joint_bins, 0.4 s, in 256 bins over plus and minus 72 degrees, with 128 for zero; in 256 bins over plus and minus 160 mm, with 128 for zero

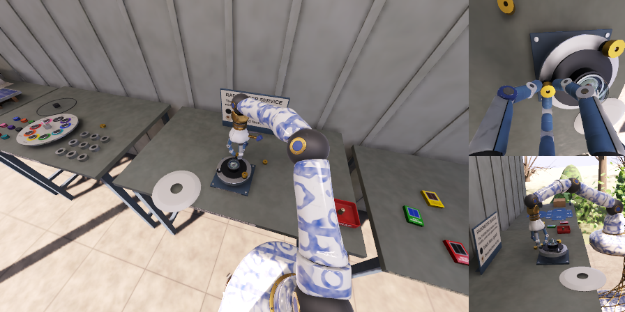R joints -12 55 43 60 -30 82 -99, 537 310 87, -13 -1 -99, -83 54 10, 21, tips 0 -17 147, 17 9 148, -15 9 148. Torso joints 500. Base. Head 17 48. Camera 16 174 672, 64 19 -74, 29 -96 0

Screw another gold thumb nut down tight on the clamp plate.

121 123 109 129 143 124 211 5 128 138 124 116 122 122 139 122 122 128 128 128 128 128 128
